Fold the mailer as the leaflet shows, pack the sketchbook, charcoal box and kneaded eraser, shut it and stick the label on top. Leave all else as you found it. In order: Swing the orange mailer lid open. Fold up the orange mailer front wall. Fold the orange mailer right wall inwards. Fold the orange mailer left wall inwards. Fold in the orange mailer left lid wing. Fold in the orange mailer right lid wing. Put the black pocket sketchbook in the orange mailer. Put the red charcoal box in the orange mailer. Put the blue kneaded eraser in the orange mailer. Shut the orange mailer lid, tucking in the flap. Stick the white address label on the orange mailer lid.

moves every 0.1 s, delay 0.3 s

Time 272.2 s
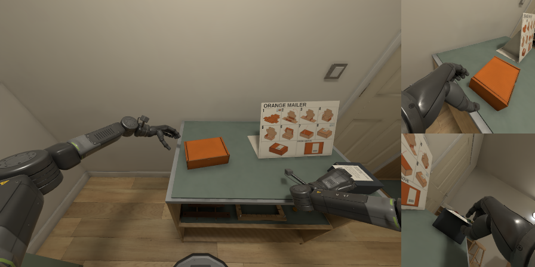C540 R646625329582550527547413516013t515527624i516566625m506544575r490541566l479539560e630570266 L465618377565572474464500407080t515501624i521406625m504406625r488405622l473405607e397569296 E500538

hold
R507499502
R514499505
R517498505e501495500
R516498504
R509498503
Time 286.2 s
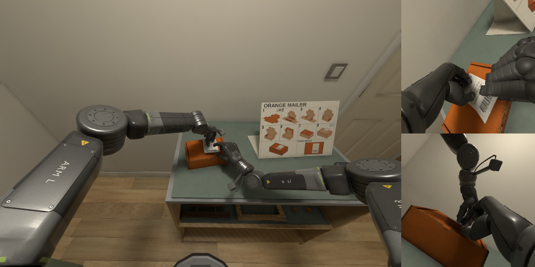C540 R520619364446549569477413543018t515522625i515565625m507545570r490541563l478540556e609572292 L514623380501600501452501412022t515472624i521435625m504436625r488434622l473432609e442548313 E500538

R513487480t503508498m500500502r500499501 Lt499499500m500495502
R509489484t503511498r500499501l501500502e513491489 Li500494501m500495501
Rt500504500e504494497 Lt494497500
Rt499500501m499499501 Lt493498500
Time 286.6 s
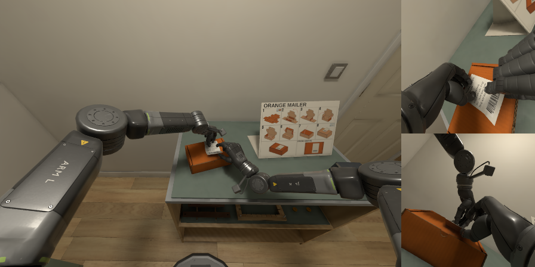C540 R524615359446548569477413543019t514522624i515566626m507545572r490541565l478539558e615569287 L514623380501600500452501412024t520473625i521434626m504435626r488434622l473432609e442548313 E500538

Lt492498500i500497501
Rm500499501 Lt492498499
Lt491498498i500498500
R500501501 Lt490498498m500498501
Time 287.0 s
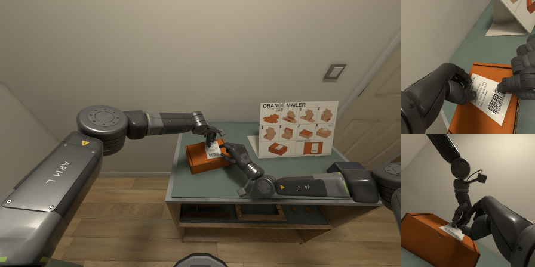C539 R526613357446548569477413543012t515528624i515566626m506544574r490540566l479539559e616568288 L514623381501600501452501412024t519472625i521433626m504434625r488434622l473432609e442549314 E500538

R500502502 Li500499500
R499501502 Lt489497499
Lt493496499m500499501r500502500l500503500
Lt496492498i500503499m500501500r500505500l500505500
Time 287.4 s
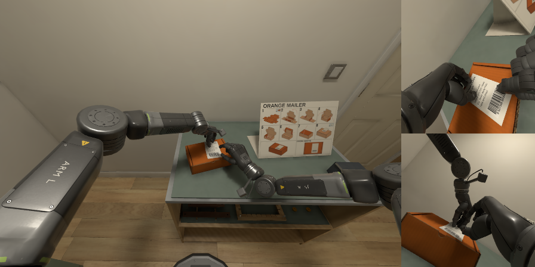C539 R526614357446549569477413543013t515527624i515566626m506543575r490540566l479539560e616568287 L514623381501600501452501412024t519473625i521433625m504434625r488434622l473432609e442549314 E500538

Lt497488496i500506498m501503499
Lt498487496
Re504510493 Lt498486496i500504499
R499500501e507519486 Lt498485496i500503500m500502500
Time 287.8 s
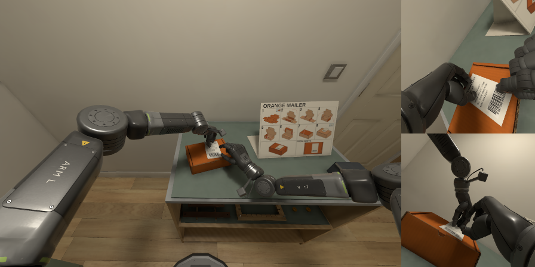C539 R526614357446549569477413543013t515527624i515566626m507543575r490540566l479539560e615568288 L514623380501600501452501412023t519473625i521434625m504434625r488437622l473435609e442549314 E500538

Re507523483 Lt497485496i500503500
Re506522483
Re504522484 Lt497489497i500499500
Re503521484 L497506503t496493499i500496501m500498501
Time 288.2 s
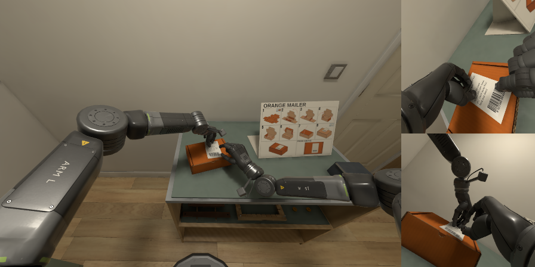C539 R526614357446549569477413544013t515527624i515566626m507543575r490540566l479539560e617572285 L514623380500600500452500412016t520470623i521440623m505437624r488439622l473436609e442549314 E500538

Re501521484 Lt496496499i500495501
Re500521485 Lt496498499m500497501
Re499521485 Lt496499500i500496501
Re498522484 Lt496499500i500496501
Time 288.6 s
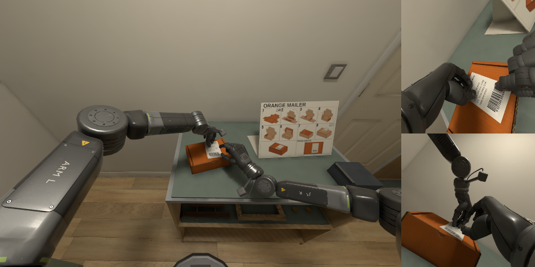C539 R526614357446549569477413544013t515527624i515566626m507543575r490540566l479539560e619584276 L514623380500600499452500412015t519469624i521440624m504438624r488439622l473436609e442549314 E500538

Re496521484 Lt496498500
Re495522484 Lt496497499
Re493522484 Lt496496499i500498501
Re492523484
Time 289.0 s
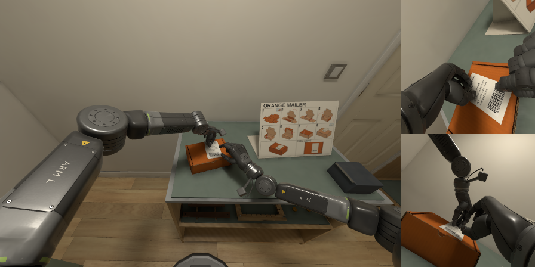C539 R526614357446549569477413544013t515527624i515566626m507543575r490540566l479539560e618593269 L514623380501600500452500412019t519471624i521438624m504437624r488439622l473436609e442549314 E500538

Re490523484 Lt497493499i500499501m500499501
Re488524483 Li500499500
Re485524483
Re483524483 Lt496495499
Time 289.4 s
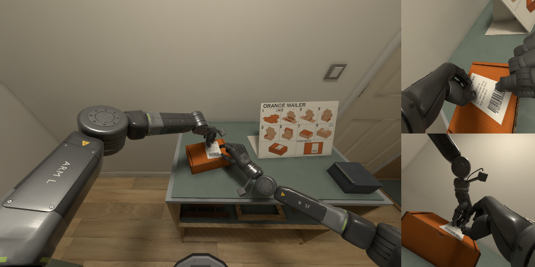C539 R526614357446549569477413543013t515527624i515566626m507543575r490540566l479539560e616601264 L514623380501600500452500412019t519471624i521438624m504437624r488439622l473436609e442549314 E500538

Re481524484 Lt496497500i500498501m500499501
R503497500e485518485 L497505502t496499500i500497501m500498501
R514489499e499505487 L500500501
R524483500e506497488 L502495501t496500500
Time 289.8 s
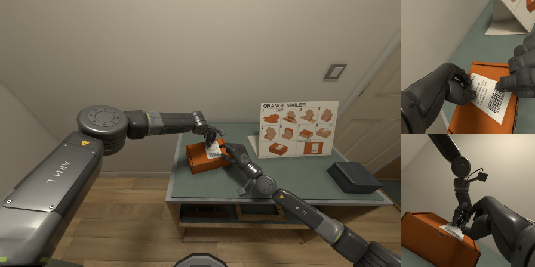C539 R526614357446549569477413543013t515527624i515566626m507543575r490540566l479539560e608614255 L514623380501600500452500412019t519471624i521437624m504437624r488439622l473436609e442549314 E500538

R529483500e504501485 L501492501
R532484499e499505483 L501491495501499500500t498501500r500495500l500496500
R536483498e497506483 L502493484501494500500
R533487499e498504488 L503497478500492500500t499502500e498492499
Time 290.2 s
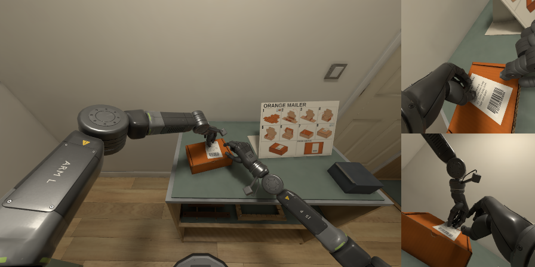C540 R534609357447549569477413544013t515527624i515566626m507543575r490540566l479539560e608615248 L514622380500600499452499412021t516471624i521435625m504435625r488439622l473436609e443548313 E500538

R517493500e499502495
R504498500e499501499 L500500496t500502500
Re499500500
L499499499
